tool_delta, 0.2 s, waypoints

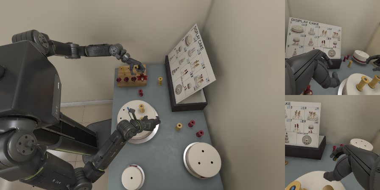R -3 751 243, 10 80 59, 98 2 -19, 44, tips 12 11 105, 20 68 105, 6 67 105, -8 33 55, -17 33 50. L -74 693 497, 17 62 -76, -98 5 -18, 14, tips 14 -21 90, 14 -58 92, 6 -37 62, -8 -34 55, -18 -33 50. Base. Camera 953, -6 89 46, 100 7 0

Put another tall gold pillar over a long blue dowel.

R501564526494495509501t500500500i500500500m500500500r500500500l500500500 L500500500500500500501t500500500i500500500m500500500r500500500l500500500 B500500500
